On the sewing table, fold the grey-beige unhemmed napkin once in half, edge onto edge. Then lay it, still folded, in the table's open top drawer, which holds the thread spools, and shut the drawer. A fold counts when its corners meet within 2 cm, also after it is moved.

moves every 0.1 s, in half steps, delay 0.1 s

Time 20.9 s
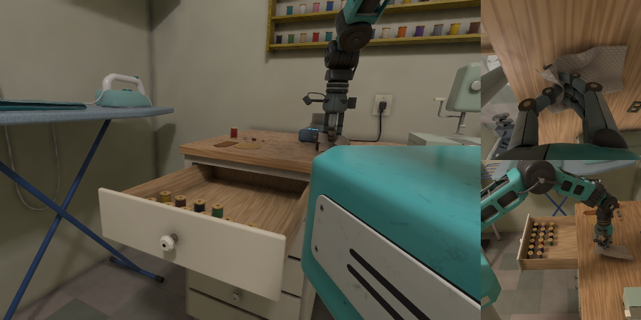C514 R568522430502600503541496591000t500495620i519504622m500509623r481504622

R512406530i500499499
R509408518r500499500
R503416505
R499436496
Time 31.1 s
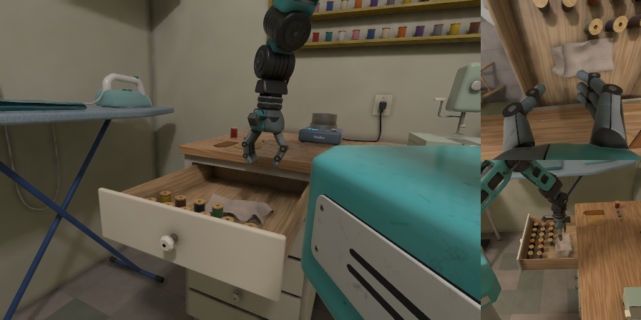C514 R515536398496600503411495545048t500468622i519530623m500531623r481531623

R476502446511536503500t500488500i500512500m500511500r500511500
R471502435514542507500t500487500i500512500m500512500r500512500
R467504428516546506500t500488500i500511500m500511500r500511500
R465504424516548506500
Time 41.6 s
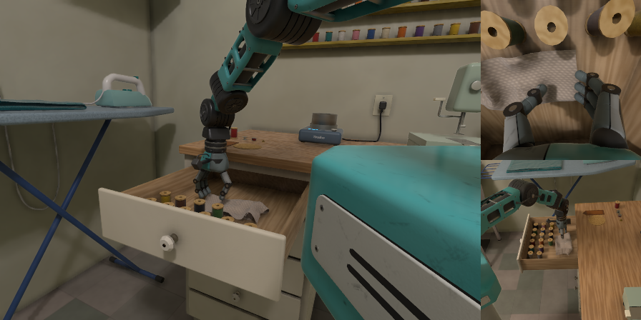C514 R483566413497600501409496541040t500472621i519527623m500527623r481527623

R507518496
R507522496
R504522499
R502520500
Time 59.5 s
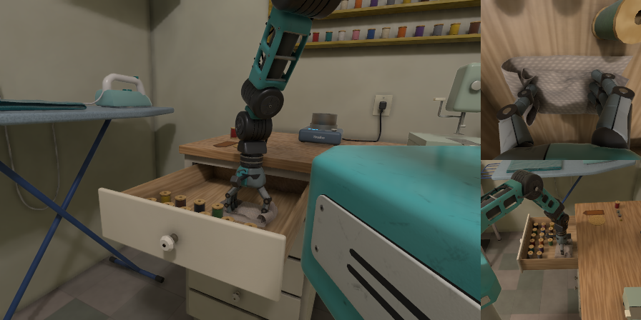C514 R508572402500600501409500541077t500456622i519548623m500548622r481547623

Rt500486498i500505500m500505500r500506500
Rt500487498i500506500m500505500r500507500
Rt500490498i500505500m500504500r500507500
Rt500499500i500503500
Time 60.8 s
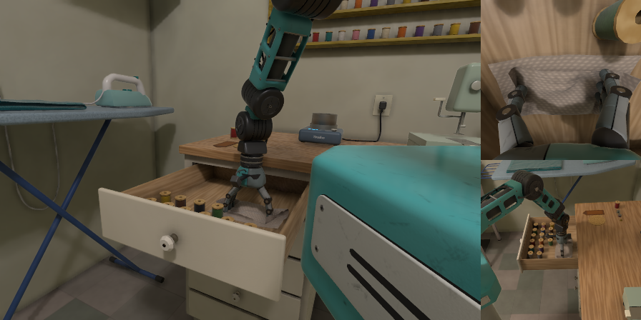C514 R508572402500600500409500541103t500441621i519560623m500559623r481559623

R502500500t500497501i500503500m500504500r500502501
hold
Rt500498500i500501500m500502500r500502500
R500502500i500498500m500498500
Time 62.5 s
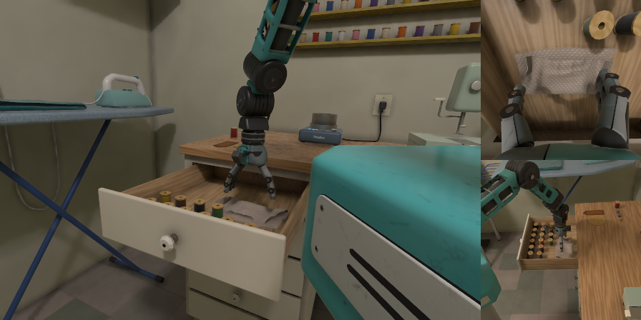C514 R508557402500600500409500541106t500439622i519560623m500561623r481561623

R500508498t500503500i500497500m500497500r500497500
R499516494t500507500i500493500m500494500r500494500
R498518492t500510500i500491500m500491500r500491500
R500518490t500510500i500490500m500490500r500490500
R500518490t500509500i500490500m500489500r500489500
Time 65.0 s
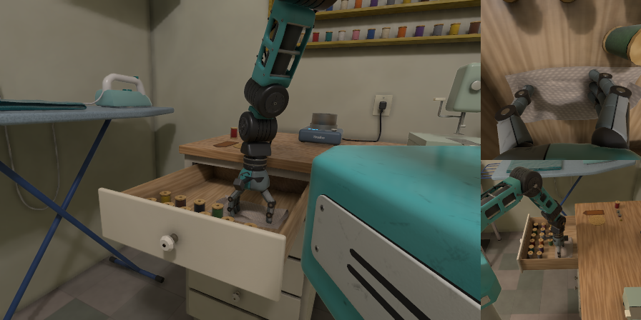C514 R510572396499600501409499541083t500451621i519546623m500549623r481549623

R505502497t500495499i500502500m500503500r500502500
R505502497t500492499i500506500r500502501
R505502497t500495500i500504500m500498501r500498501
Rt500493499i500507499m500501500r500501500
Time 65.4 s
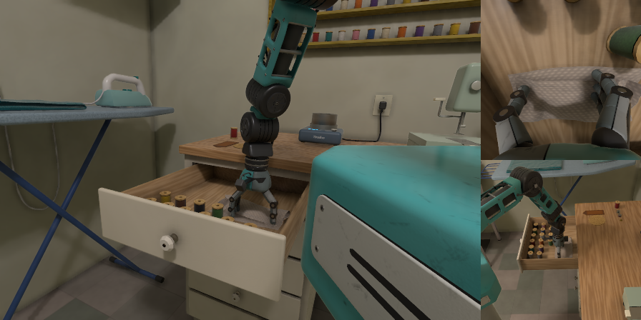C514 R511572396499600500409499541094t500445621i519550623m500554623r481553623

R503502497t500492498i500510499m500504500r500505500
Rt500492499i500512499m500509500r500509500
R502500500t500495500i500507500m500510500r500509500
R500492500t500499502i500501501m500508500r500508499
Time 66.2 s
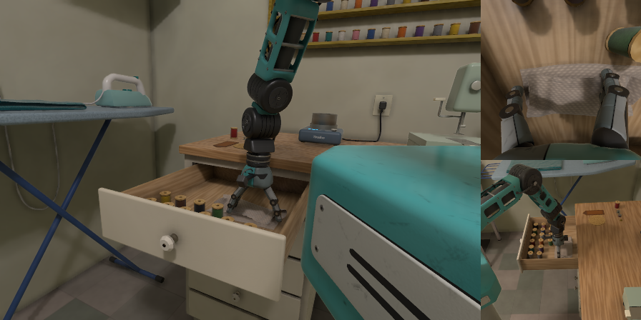C514 R511569395499600500409499541106t500436621i519562623m500566623r481566622

R500468500
R500480500
hold
hold
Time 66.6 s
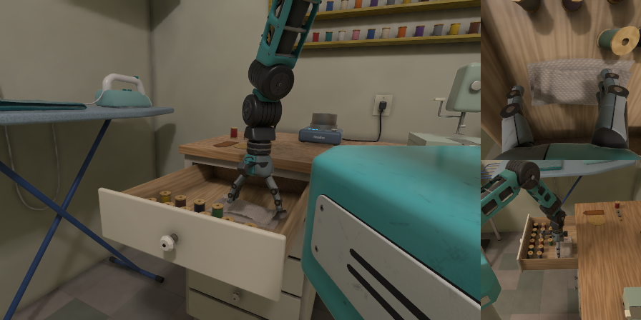C514 R511562395499600500409499541106t500437621i519562623m500562624r481562623

hold
R495502505t500504500i500497500m500497500r500497500
R490506509t500508500i500493500m500494500r500493500
R488508511t500510500i500491500m500491500r500490500
R488506511t500511500i500490500m500490500r500490500
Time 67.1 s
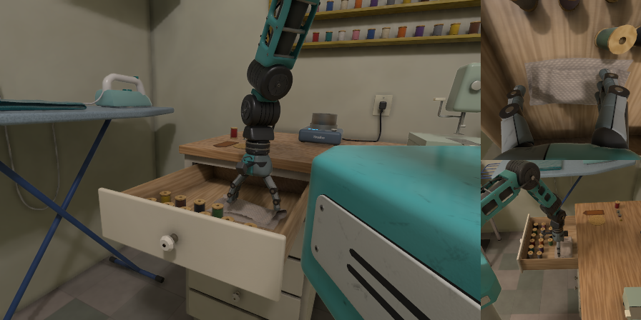C514 R510563396499600500409499541104t500440622i519559624m500559624r481558624

R486506510500500502500t500509500i500490500m500490500r500490500
R486506510t500507500i500490500m500490500r500489500
R486506512t500506500i500490500m500490500r500489500
R488506511t500506499i500490499m500490499r500489499
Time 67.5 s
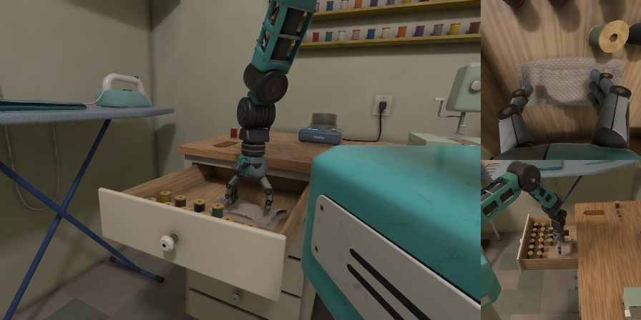C514 R508564399498600500409498541081t500451622i519546624m500547624r481545624

R488506509t500506499i500490499m500490499r500491499
R486506510t500507500i500496500m500496500r500496500
R488508509502500501500t500508500i500495500m500496500r500497500
R488508511t500501500i500499500m500499500r500499500
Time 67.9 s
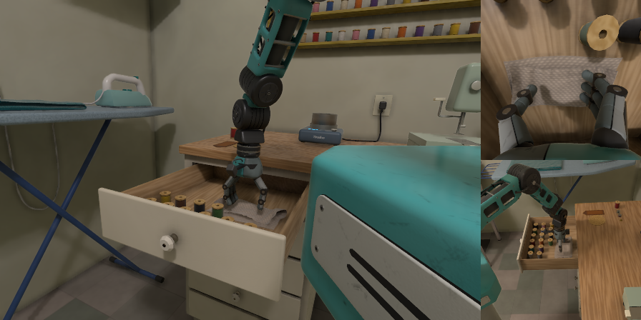C514 R505565401498600500409498541064t500457622i519536623m500536623r481535623

R488506511t500501500i500496500m500496500r500496500
R488506511i500499500m500499500r500499500
R490510509t500504500i500499500m500498500
R493514506t500505500
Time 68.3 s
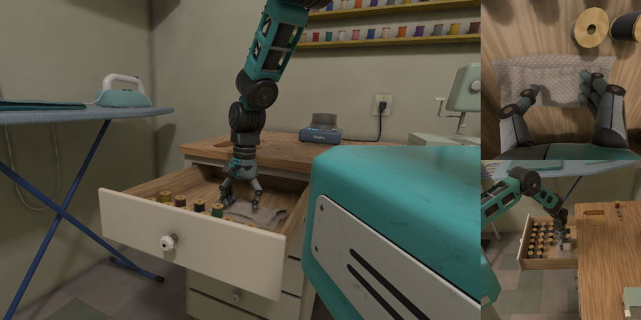C514 R502567403498600501409497541059t500460622i519533623m500534623r481532623

R497516503
R497516503t500501500i500499500m500499500r500499500
R498518500t500505500i500497500m500497500r500497500
R500516500t500499500i500503500m500503500r500503500
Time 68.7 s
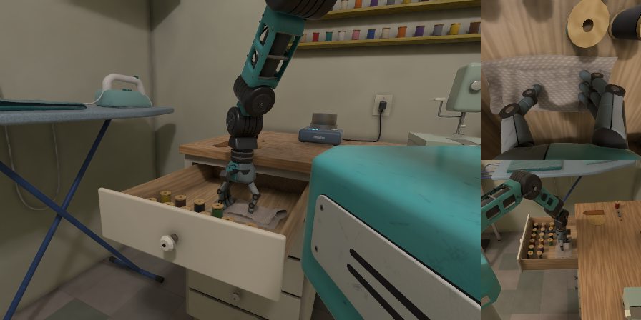C514 R501570404498600501409497541055t500464622i519533623m500533623r481533623

R498508500
R494506501t500499500i500503500m500503500r500503500
R495506503t500496500i500504500m500504500r500505500
R494504501t500499500i500502500m500502500r500502500
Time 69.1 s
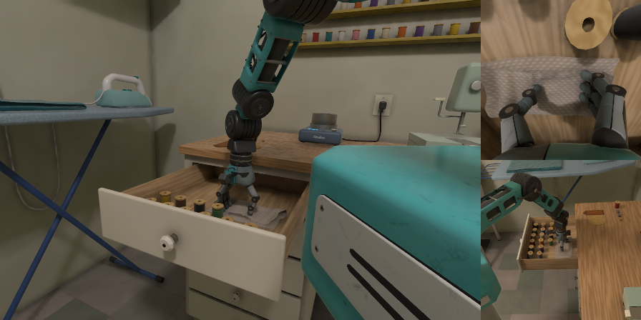C514 R500572405498600501409498541057t500463622i519535623m500535623r481534623

R494504501t500496500i500505500m500505500r500505500
R492504502t500498500i500503500m500502500r500502500
R492504502t500495500i500506500m500505500r500505500
R494504501t500498500i500503500m500502500r500502500
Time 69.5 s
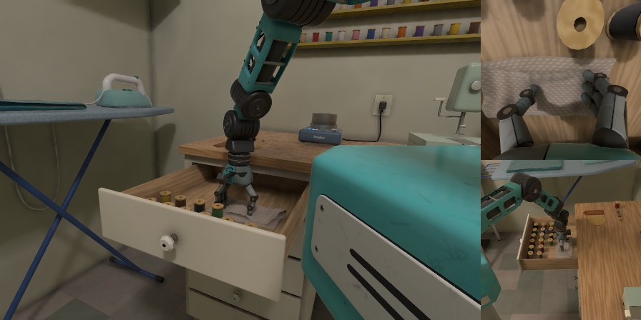C514 R499572405498600501409498541065t500458621i519538623m500538623r481538623

R494504501t500495500i500507500m500506500r500505500
R492504502t500499500i500504500m500503500r500501500
R493504504t500496500i500507500m500507500r500504500
R493504504t500499500i500504499m500505499r500501500
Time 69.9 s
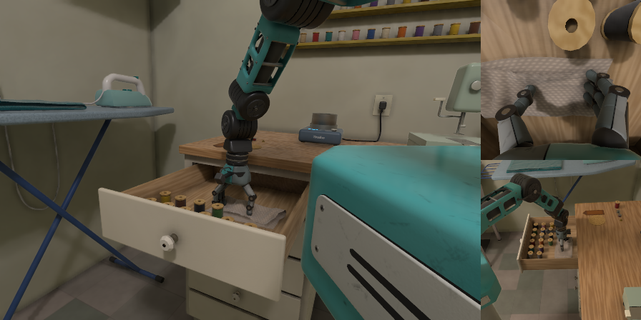C514 R498572406498600501409498541072t500454621i519543623m500541623r481541623

R494504501t500496500i500506499m500509499r500505500
R494504501t500499501i500502500m500505500r500502500
R492504502t500496500i500502500m500504500r500506500
R492504502500500500500t500500501i500498500m500499500r500504500
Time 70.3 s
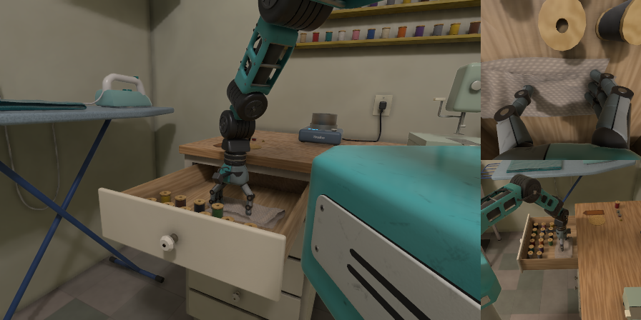C514 R497572407498600501409498541082t500451621i519548623m500548623r481543623

R494504501t500497500i500501500m500501500r500508499
R494504501t500499500i500500501m500499500r500506499
R494504501t500496500i500504500m500503500r500510499
R494504501t500493499i500507500m500507500r500512499
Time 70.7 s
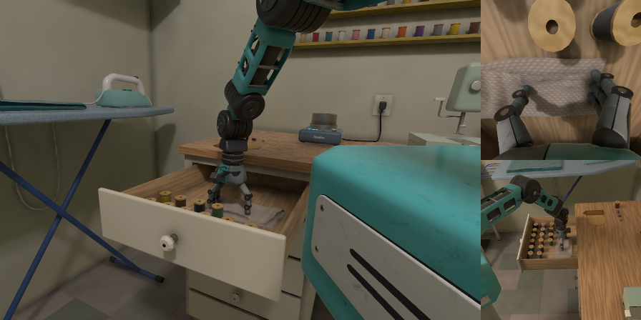C514 R495572407498600501409498541086t500447621i519548623m500548623r481548623

R496504501498500499500t500489499i500512500m500511500r500509500
R498502500i500516499m500511500r500505501
R500494500t500496501i500514498m500509500r500503501
R500484500t500499502i500509498m500507500
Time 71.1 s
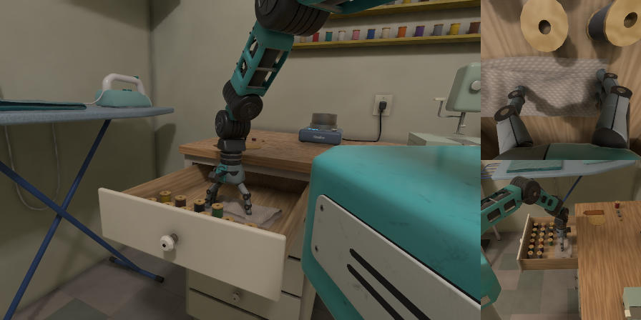C514 R494572408499600500409499541105t500439621i519559623m500558623r481560622

R500468500t500500501i500501500m500502500
R500458500i500496501m500498500
R500452500i500495501
R500454500i500496501
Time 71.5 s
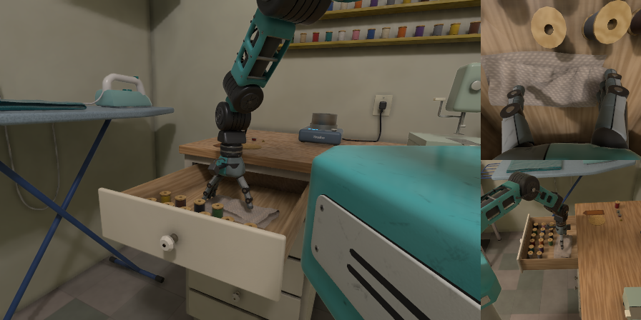C514 R494566407499600500409499541106t500437622i519566622m500563623r481562623

R500464500
R500474500
R500486500
hold
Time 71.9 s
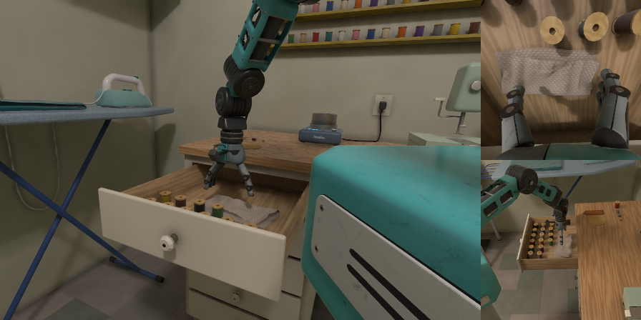C514 R494558407499600500409499541106t500437622i519562623m500562623r481562623

hold
R505514505500502500500
R511530510500504500500
R516540513500508498500
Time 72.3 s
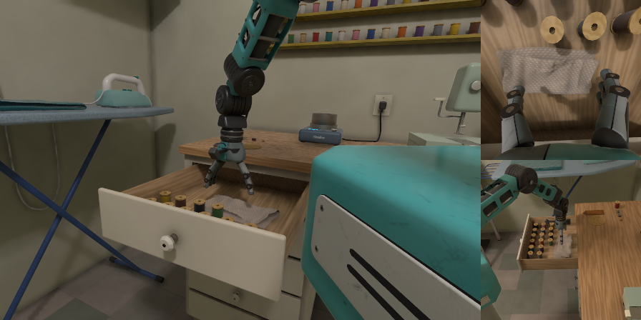C514 R495558408499600500409499542106t500437622i519562623m500562623r481562623

R516542513500508498500
R513538509500506500500
R507532504
R502526500502498500500
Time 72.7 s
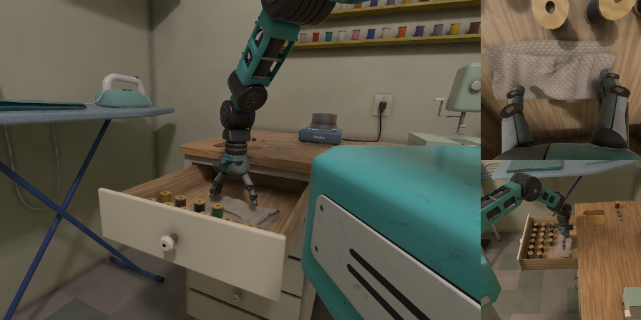C514 R498567410500600500412500547106t500437622i519562623m500562623r481562623

R500520494500496500500
R501512487500492500500
R502502483500490500500
R501496481500488500500
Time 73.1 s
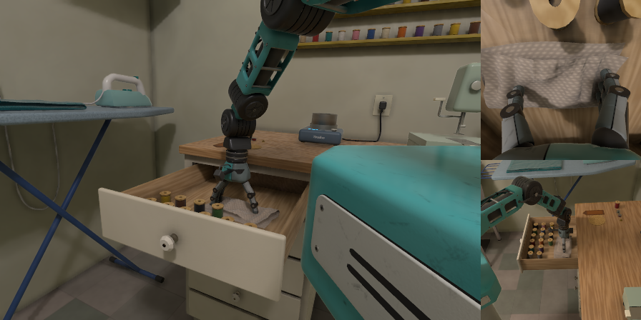C514 R498571409500600500410500544106t500437622i519562623m500562623r481562623

R502494485500490500500
R500478492
R500462498
R500452500
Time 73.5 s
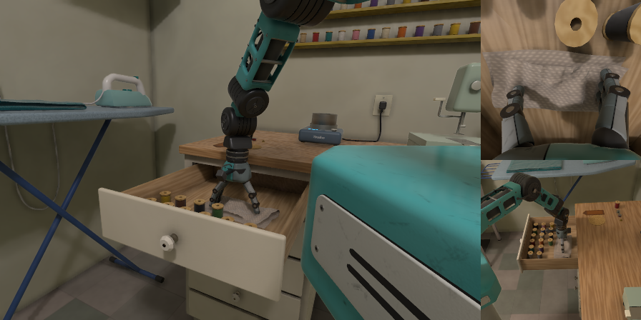C514 R498569406500600500407499538106t500437622i519562623m500562623r481562623

R500448500
R500456500
R500468500
R500482500
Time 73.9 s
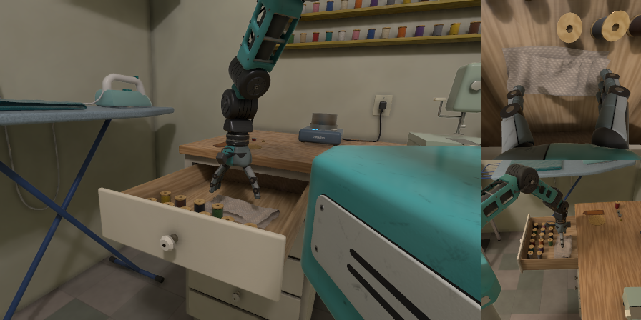C514 R498559406500600500407499538106t500437622i519562623m500562623r481562623

hold
hold
hold
R498512509500504500500
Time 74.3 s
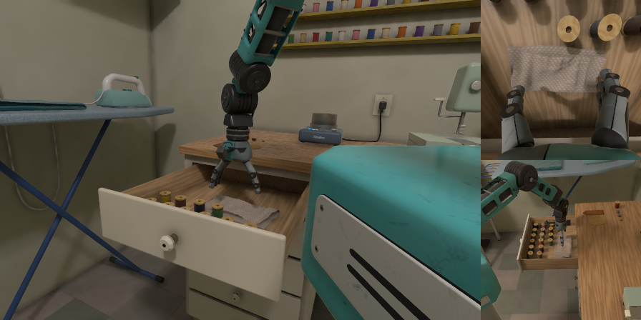C514 R498556406500600500407500538106t500437622i519562623m500562623r481562623

R496526517500508500500
R493540522500514500500
R490546525500516500500
R493540520500512500500
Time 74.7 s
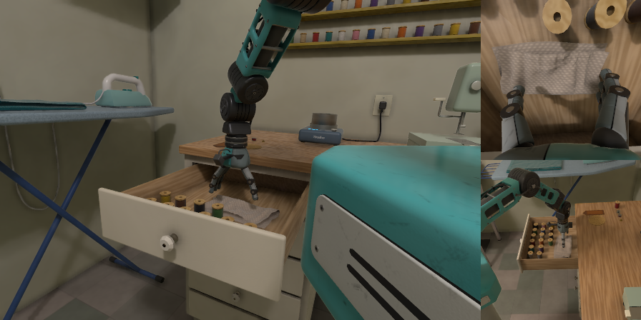C514 R497563410500600500411500545106t500437622i519562623m500562623r481562623

R495532514502508500500
R498528507
R498526499500500500500
R498516490500494500500
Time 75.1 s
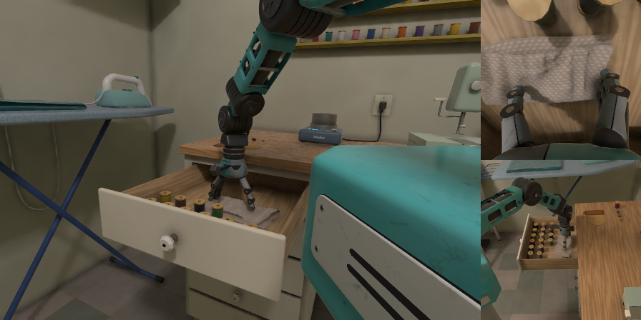C514 R497570412500600500413500550106t500437622i519562623m500562623r481562623

R498506482500488500500
R497500480500486502500
R497500480500486500500
R495498481500488500500
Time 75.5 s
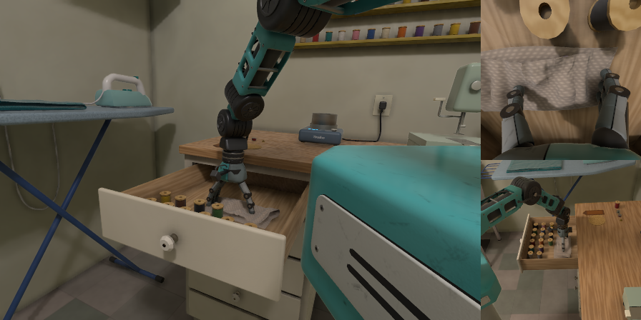C514 R496571409499600500409499542106t500437622i519562623m500562623r481562623

R496494483500488500500
R500478490500492500500
R501462496
R504452501
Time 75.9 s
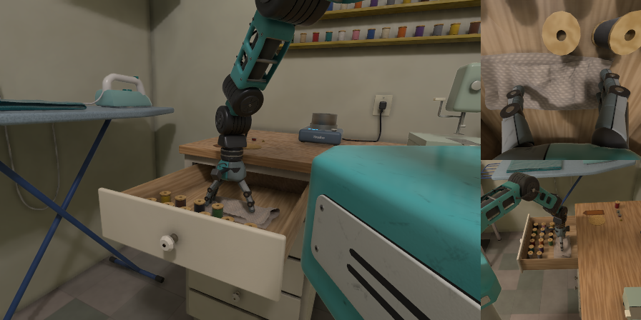C514 R495568406500600501407499536106t500437622i519562623m500562623r481562623

R507448504
R512444505
R512444505
R510454506
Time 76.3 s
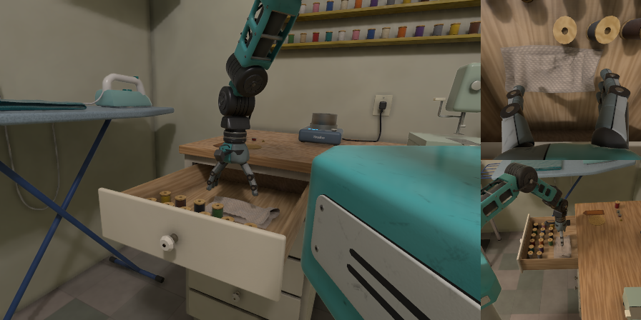C514 R497556406500600501407499535106t500437622i519562623m500562623r481562623

R509466504
R505482503
hold
hold
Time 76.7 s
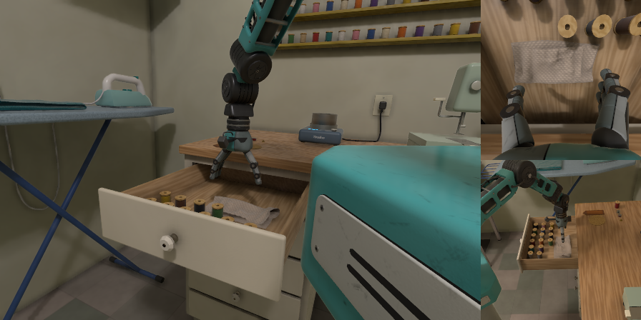C514 R499550407500600500407499536106t500437622i519562623m500562623r481562623

R500486492
R501468481
R500448469500502500500
R500436452502508501500t500502500i500498500m500498500r500498500
R495446431509524504500t500505500i500495500m500494500r500495500
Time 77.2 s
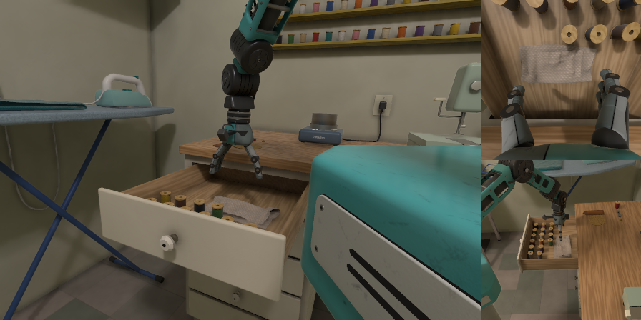C514 R499544403500600501407499536106t500437622i519562623m500562623r481562623

R487468415514542505500t500509500i500492500m500491500r500492500
R482486410516550506500t500510500i500490500r500490500
R480498412516552508500t500503500i500496500m500495500r500496500
R481504414516552508500t500501500i500496500m500496500r500496500
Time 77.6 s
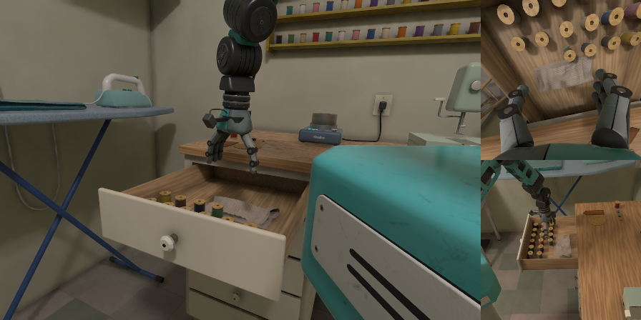C514 R496535386497599511420491560093t500445622i519553623m500553623r481553624

R481506416518552506500t500501500
R479506415518552506500
R479504415516554508500i500501500r500501500
R479504417516554508500t500503500i500498500m500497500r500498500
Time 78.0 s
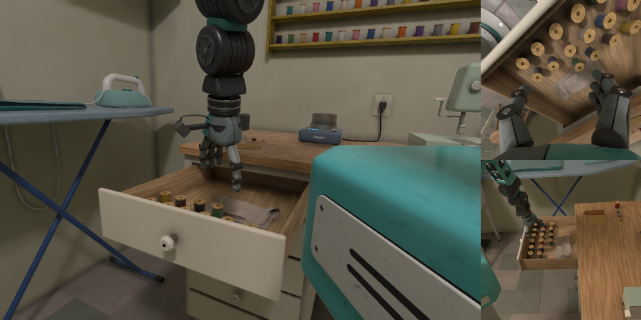C514 R491536367499597525450478584088t500447622i519550623m500550623r481550623

R479506417518554508500t500500499i500499500m500499500r500499500
R479506417518554506500t500501500i500499500m500499500r500500499
R479506417518552506500m500501500
R479508417518552508500t500501500
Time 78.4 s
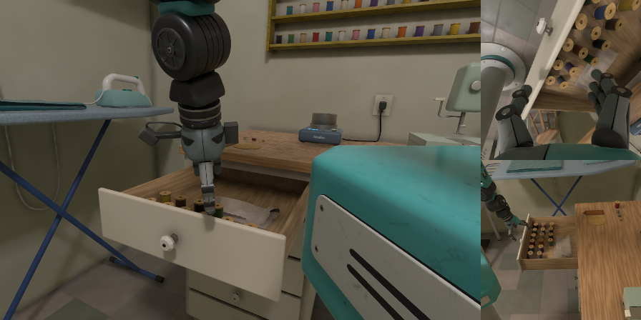C514 R486537349506593537489464593085t500449622i519549623m500548623r481549623

R479516417518554508500
R482538426516550506500
R485564440514540507500
R491584463507524504500r500500501
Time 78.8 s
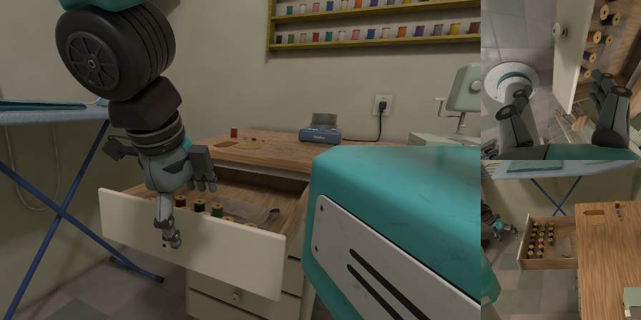C514 R481542331517588544526452584085t500449622i519549623m500549623r481550623

R497592488502510501500
R501580504
R505558511r500499500
R510536522
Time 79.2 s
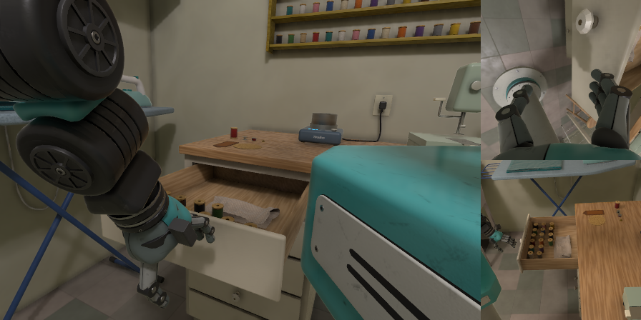C514 R480560327521586546536450579085t500450622i519549623m500549623r481550623

R514520532
R517508537
R518502541
R520500547
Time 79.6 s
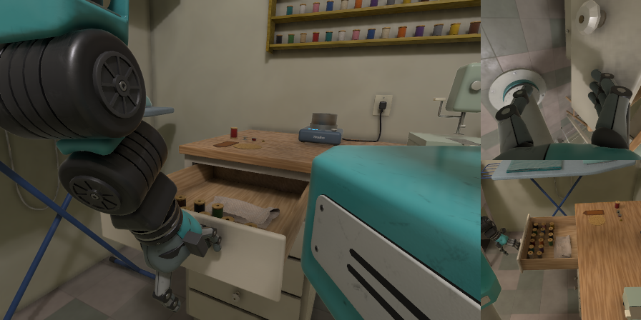C514 R483566333521587546536450579085t500450622i519549623m500549623r481549623

R525500558
R530502571i500504500m500504500r500504500
R535502582i500505499
R538502587m500505500r500505500
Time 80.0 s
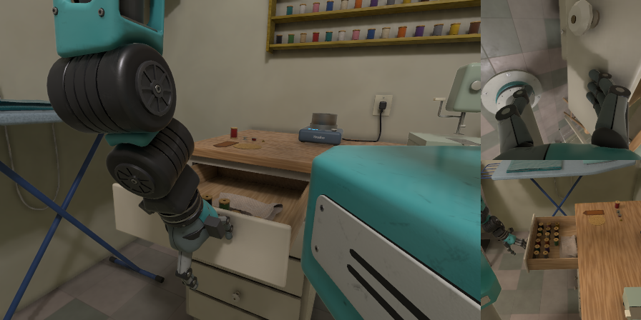C514 R488566344521586546536450579082t500450622i519546624m500546623r481546624

R538502587i500505499r500505499
R536500586i500506499m500505499r500505499
R536500586m500505499r500505499
R536500588i500506499r500506499
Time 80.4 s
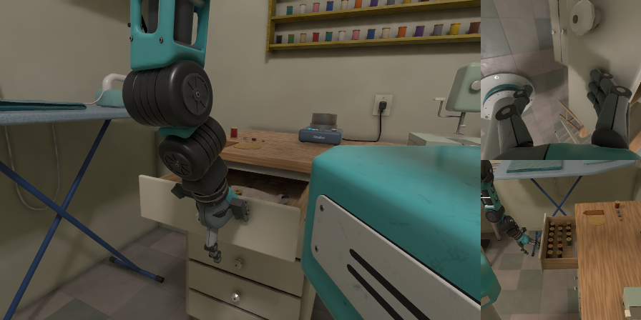C514 R496566362521586546535450579083t500450622i519547623m500547624r481547624

R536500588m500506499
R536500588
R536500588i500506499m500506499
R536498586r500506499
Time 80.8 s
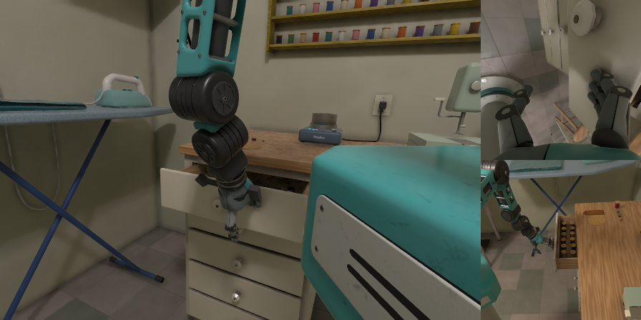C514 R505566380521586546536450579084t500450622i519548623m500548623r481548623

R534498580
R527498567
R521498550i500506499r500505499
R516498537r500505498
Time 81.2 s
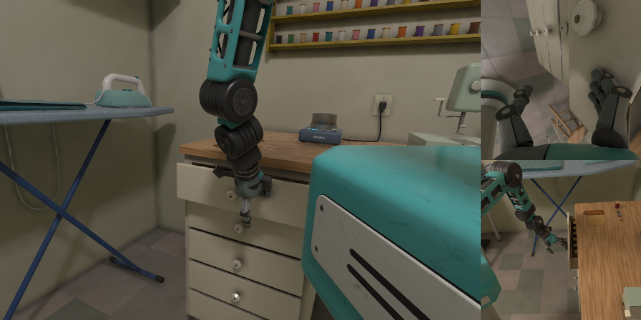C514 R512566396521586546536450579085t500450622i519549623m500549623r481549623

R512498530
R511498526
R510498524
R508498525m500505498
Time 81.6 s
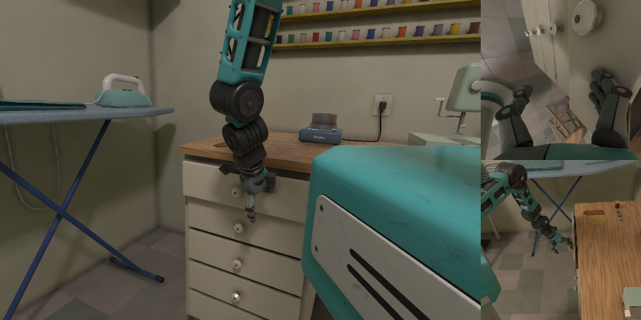C514 R515566402521586546535450579085t500450622i519549623m500549623r481550623

R508498525
R511498526
R511498526m500505499r500504500
R508498525
